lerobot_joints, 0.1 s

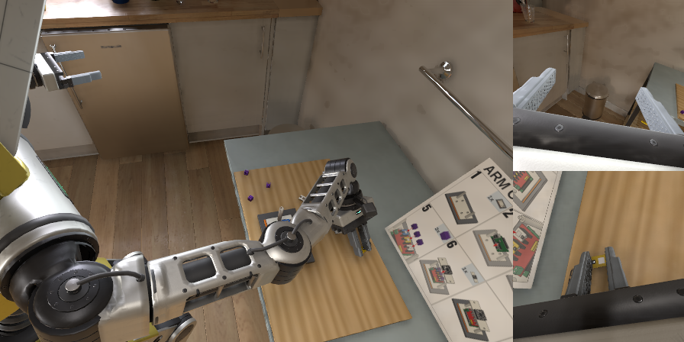R joints 75 25 -84 39 -136 99 118, 567 -416 38, -15 -66 -74, -98 22 0, 19. L joints -20 22 65 142 -102 64 -19, 339 413 254, 99 -8 -14, -9 -100 -3, 110. Torso joints 343. Base. Camera 112 -441 726, 49 43 -76, 71 -71 5
{"right_j1.pos": 75.3, "right_j2.pos": 25.0, "right_j3.pos": -84.4, "right_j4.pos": 39.3, "right_j5.pos": -135.6, "right_j6.pos": 99.4, "right_j7.pos": 117.5, "right_grip.pos": 18, "left_j1.pos": -20.2, "left_j2.pos": 22.4, "left_j3.pos": 64.8, "left_j4.pos": 142.4, "left_j5.pos": -102.3, "left_j6.pos": 64.3, "left_j7.pos": -18.5, "left_grip.pos": 100, "t1.pos": 343.4, "forward.pos": 0.0, "left.pos": 0.0, "turn_left.pos": 0.0}

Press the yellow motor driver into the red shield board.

{"right_j1.pos": 75.1, "right_j2.pos": 31.9, "right_j3.pos": -85.1, "right_j4.pos": 55.0, "right_j5.pos": -136.1, "right_j6.pos": 100.8, "right_j7.pos": 117.6, "right_grip.pos": 0, "left_j1.pos": -20.2, "left_j2.pos": 22.4, "left_j3.pos": 64.8, "left_j4.pos": 142.4, "left_j5.pos": -102.3, "left_j6.pos": 64.3, "left_j7.pos": -18.5, "left_grip.pos": 100, "t1.pos": 343.4, "forward.pos": -0.1, "left.pos": 0.0, "turn_left.pos": 0.0}
